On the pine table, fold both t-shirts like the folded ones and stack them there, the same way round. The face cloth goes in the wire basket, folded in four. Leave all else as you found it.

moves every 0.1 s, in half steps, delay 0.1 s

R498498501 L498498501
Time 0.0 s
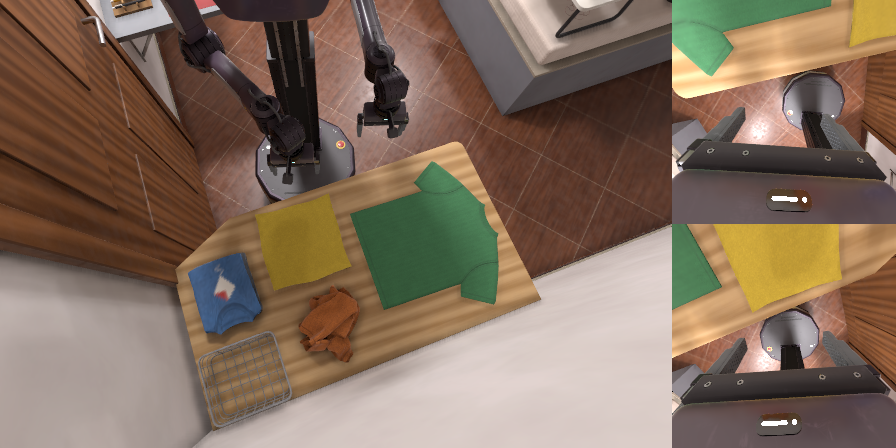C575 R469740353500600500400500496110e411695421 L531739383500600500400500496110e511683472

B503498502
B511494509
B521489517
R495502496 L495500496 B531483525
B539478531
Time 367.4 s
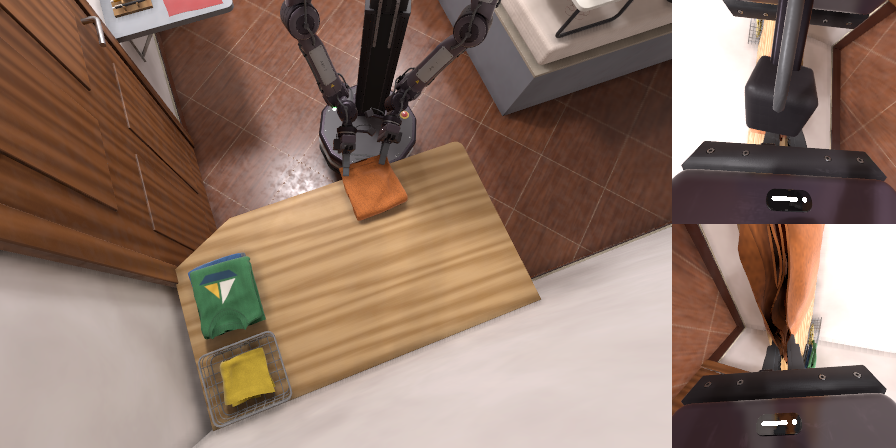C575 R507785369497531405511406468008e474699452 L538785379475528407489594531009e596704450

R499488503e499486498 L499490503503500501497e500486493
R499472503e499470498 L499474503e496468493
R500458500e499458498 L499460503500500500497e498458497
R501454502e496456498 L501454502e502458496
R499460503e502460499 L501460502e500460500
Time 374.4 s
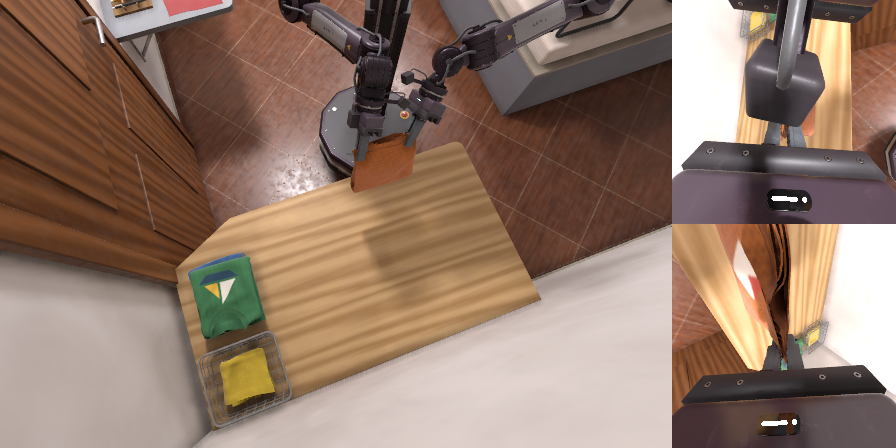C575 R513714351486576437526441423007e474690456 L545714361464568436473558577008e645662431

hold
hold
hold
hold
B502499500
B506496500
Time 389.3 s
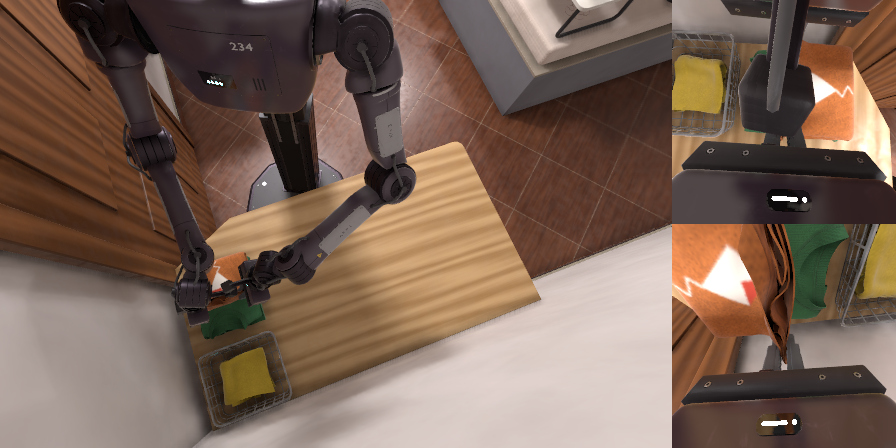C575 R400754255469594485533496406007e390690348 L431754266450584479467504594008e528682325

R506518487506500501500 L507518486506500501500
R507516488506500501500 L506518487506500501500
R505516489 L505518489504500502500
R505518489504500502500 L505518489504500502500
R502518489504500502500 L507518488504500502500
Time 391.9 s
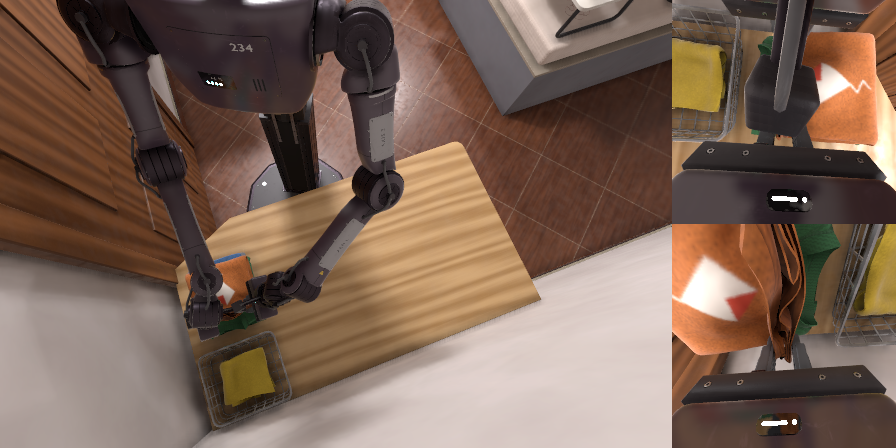C575 R403764248467594492533503406020e400683335 L434764259447584485468496595020e520681320

hold
hold
R499498503500500500540 L499496503499500498540
R501494494500500500540 L502494496499500498540
R506490487497500499540 L506492487497500499540
R506488484497500499540 L508490483497500499540
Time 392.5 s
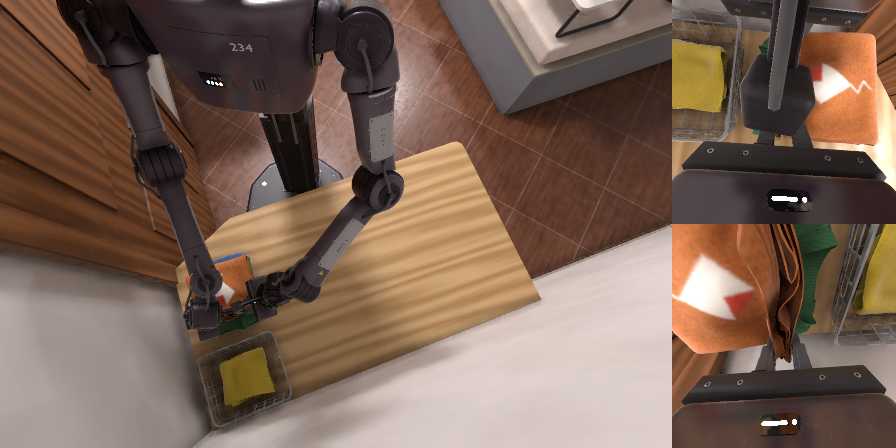C575 R403764247467594491533503406025e400682335 L434764258448584485468497595020e520681320

R506490487497500499537 L508488483497500499540
R506488484496500498500 L506488484497500499534
R506488487 L506490487497498499500
R503490493497500499500 L503492493
L502496499499500498500
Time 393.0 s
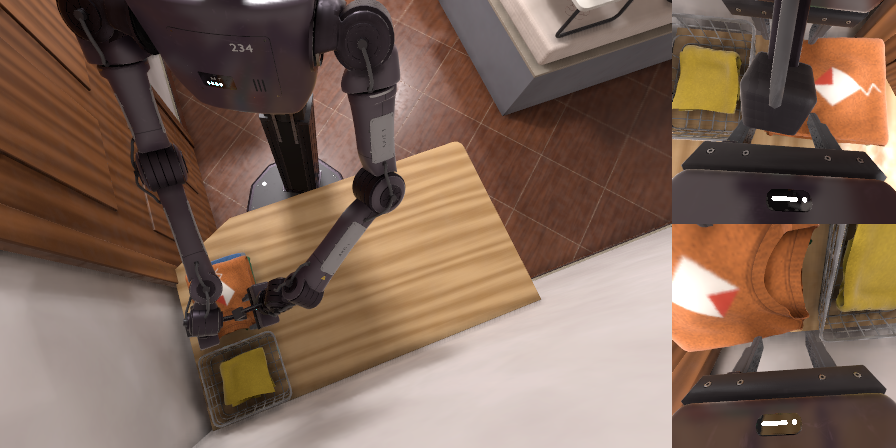C575 R405761242468594489533500406068e402680331 L436761253448584482467500594070e521679318

hold
hold
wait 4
L499496503
R499486503e507496496 L499486503498500501500
R499474503497500499500e501502504 L499476503497500499500
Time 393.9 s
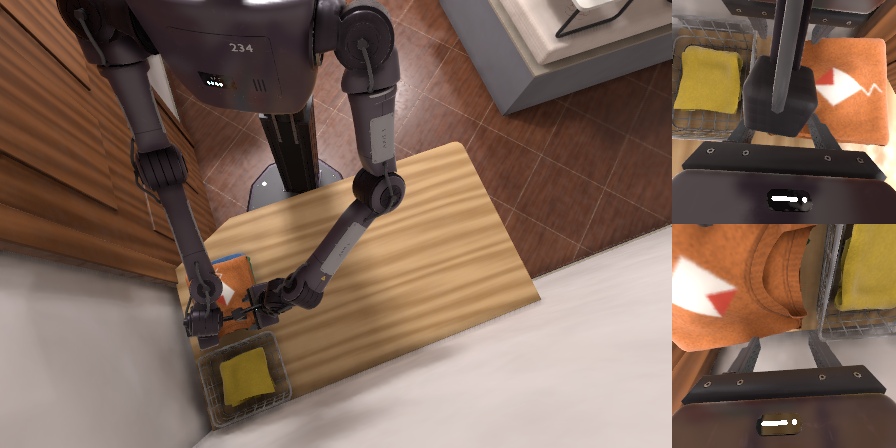C575 R405761242468594488533500406070e402680331 L436761253449584482467500595070e521679318

R501462504494500499500 L501464504494500499500
R498456508494500499500 L502454506493500497500
R499454510493500497500 L501454509495500496500e517490493
R499456510493500497500 L501458509495500496500
R499460513496500498500 L503460512494500494500
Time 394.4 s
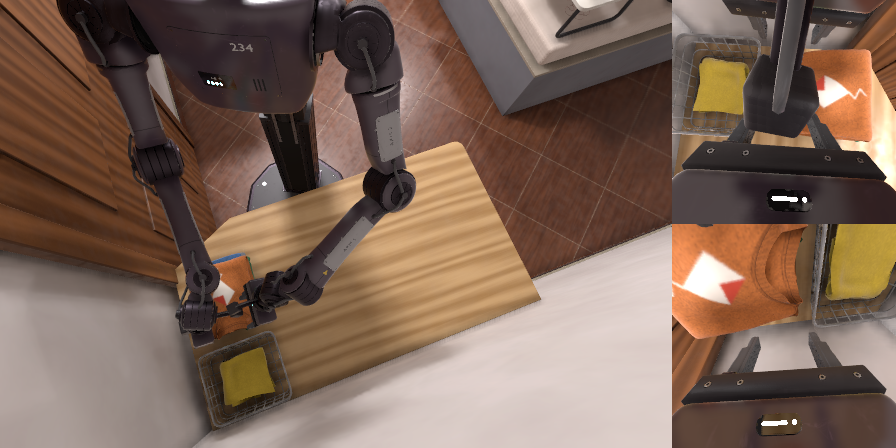C575 R405750243469594483533494406070e398684337 L436750254450584478467505594070e526678319

R496462519496500498500 L508462519496500493500
R496464529494500499500 L512464528497500492500
R496466537494502499500 L514466536497500492500
R494470542494502499500 L516468542497500492500
R493472543494500499500 L515472545497500492500
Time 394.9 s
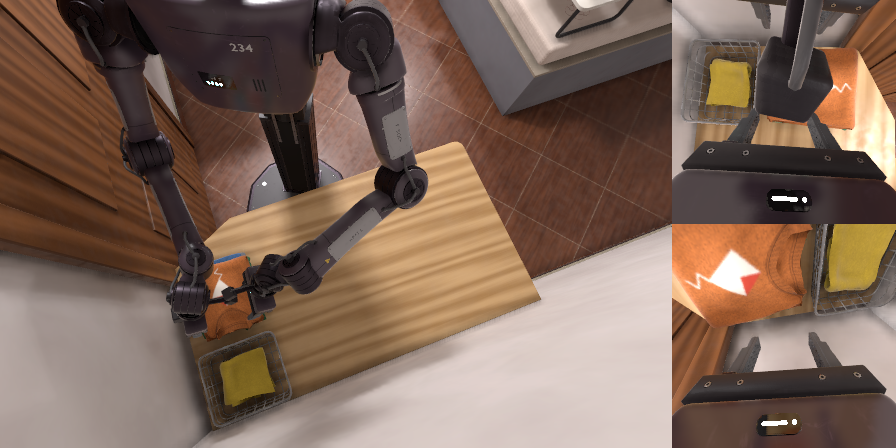C575 R405740250471593479532489406070e389688344 L439740261456586475468511594070e533677320

R494478538 L515480538497500495500
R497486528499500498500 L512488528498500497500
R498494516 L506494516
hold
R498500501
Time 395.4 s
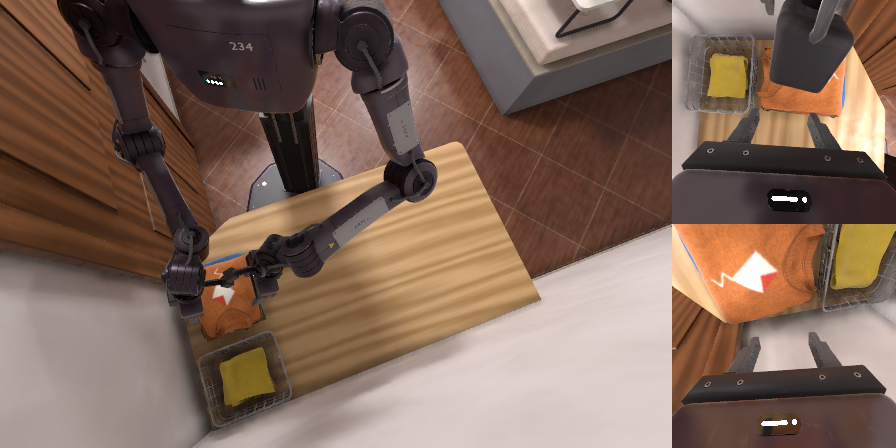C575 R404736257472593477532486406070e382690351 L442736268460587473468514594070e538677324

hold
hold
B495501500
B486504500
B475507500
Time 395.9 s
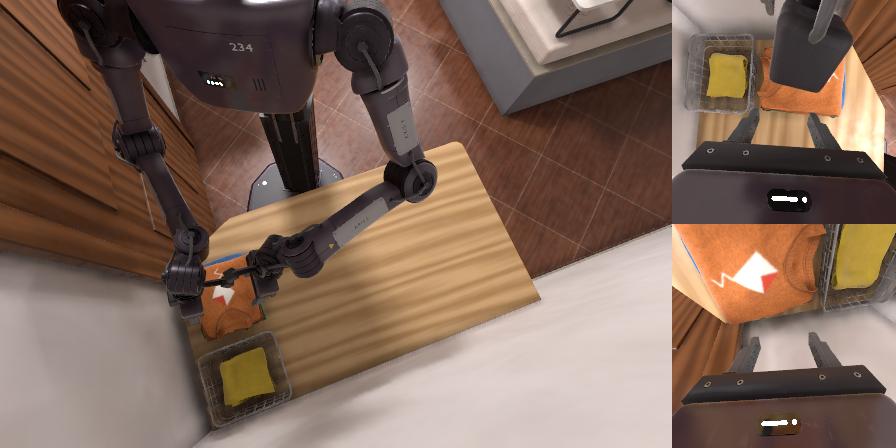C575 R404737258472593477532487406070e383690351 L442737269460588473468514594070e538677324

B465509500
B457512500
R503494508498500501500 B450514500
R501498502 B444515500
B440516500
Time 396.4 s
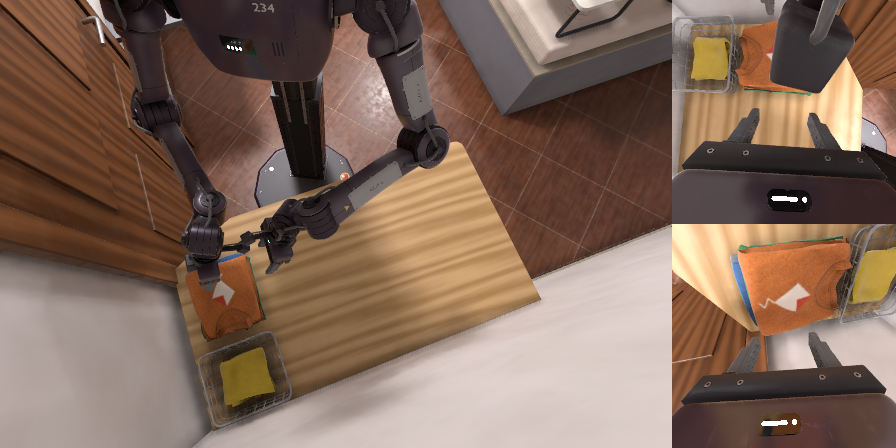C575 R413736281472593476532486406070e390690371 L451736291460587473468514594070e546677344

B438517500
B436517501
B437517501
B439517500
B442516500
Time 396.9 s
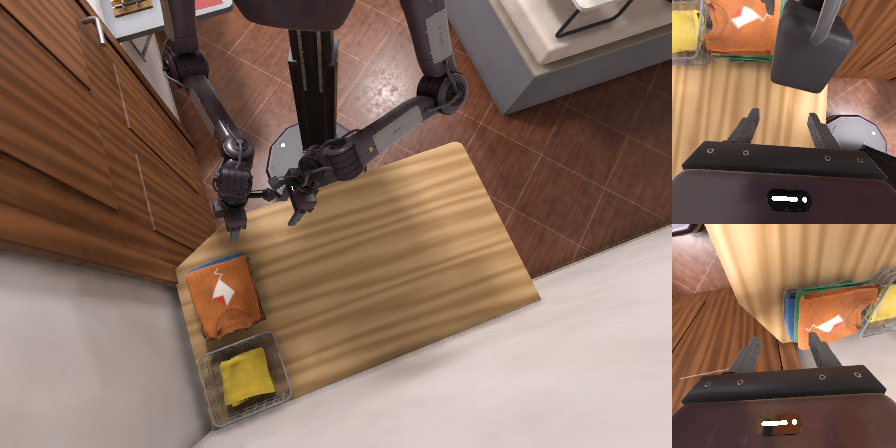C575 R427736314472593476532486406070e404690404 L465736325460587473468514594070e559677377

B448514500
B455512500
B464510500
B472507500
B482505500
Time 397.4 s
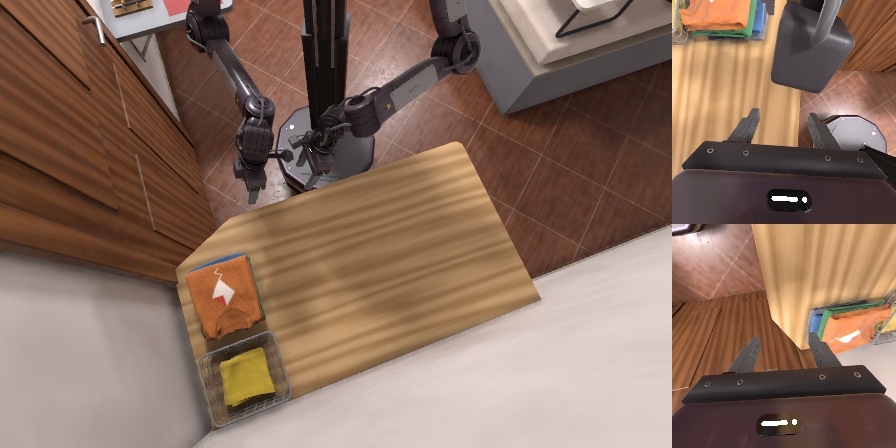C575 R437736338472593476532486406070e415689430 L475736349459587473468514594070e570677403

B492502500
hold
hold
hold
hold
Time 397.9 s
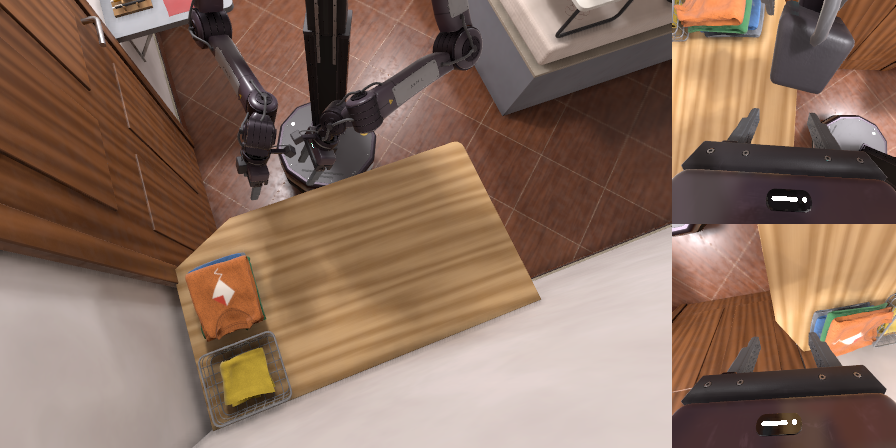C575 R437737340472593477532486406070e417689434 L476737351460587473468514594070e571677407

hold
hold
hold
hold
hold
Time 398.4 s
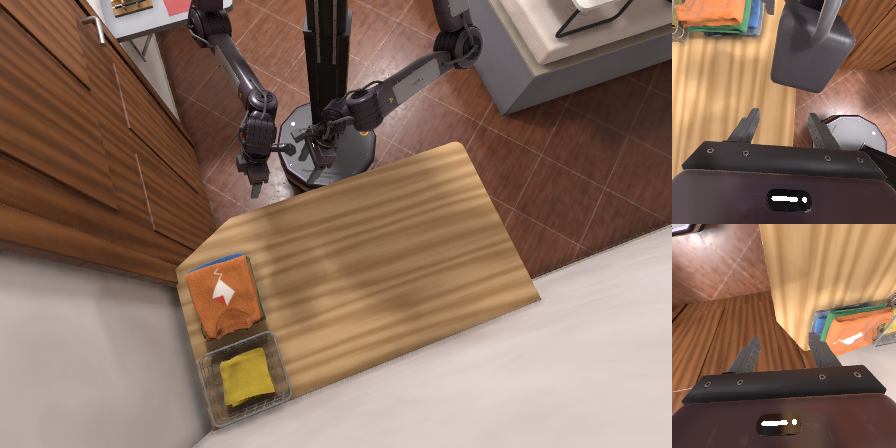C575 R438736341472593476532486406070e416690434 L476736352460587473468514594070e572677407

hold
hold
hold
hold
hold
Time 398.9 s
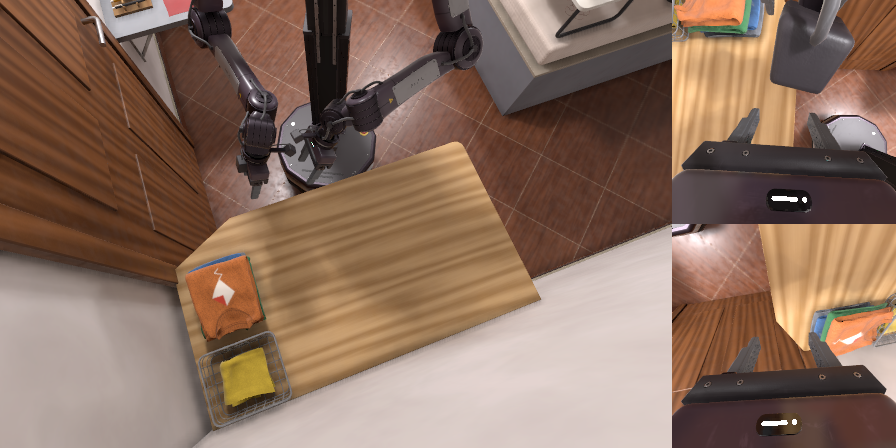C575 R438736341472593476532486406070e416690434 L476736352460587473468514594070e572677407

hold
hold
hold
hold
hold
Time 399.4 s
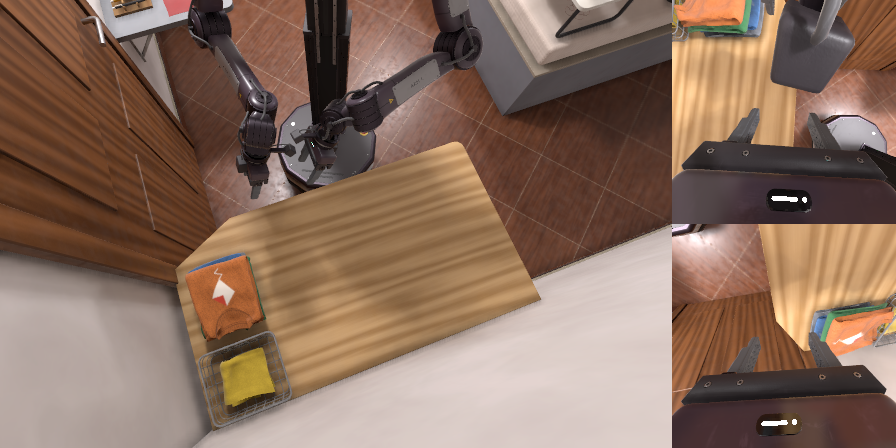C575 R438736341472593476532486406070e416690434 L476736352460587473468514594070e572677407

hold
hold
hold
hold
hold
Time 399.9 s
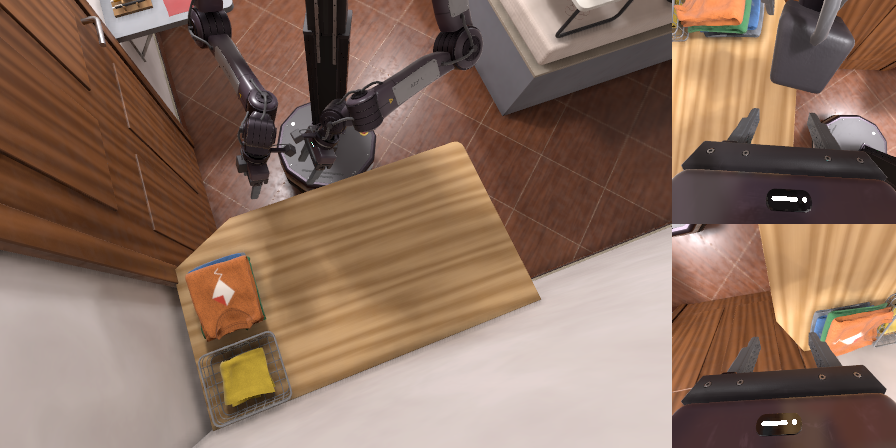C575 R438736341472593476532486406070e416690434 L476736352460587473468514594070e572677407

done
